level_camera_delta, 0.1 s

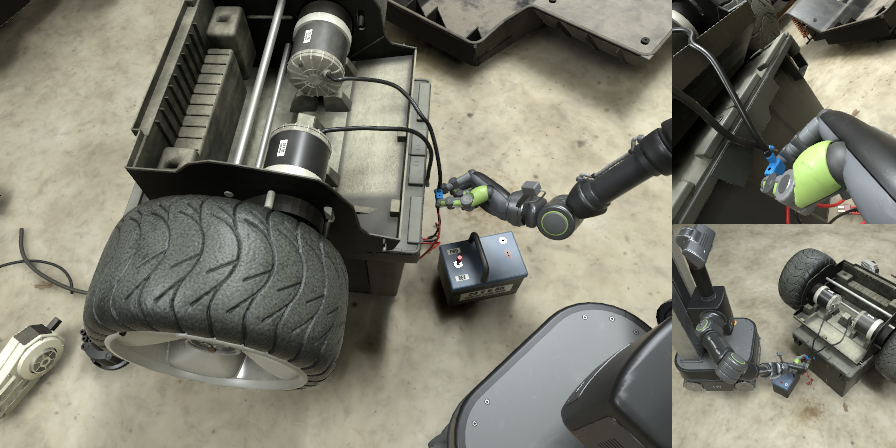R 115 878 521, -97 20 -13, -7 27 96, 10, tips 20 30 113, 19 61 112, 7 50 62, -13 48 55, -26 46 51. Camera 1119, -9 88 47, 99 10 0

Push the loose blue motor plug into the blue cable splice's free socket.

R507500510503504498490t500520493i503482494m500500500r500500500l500500500
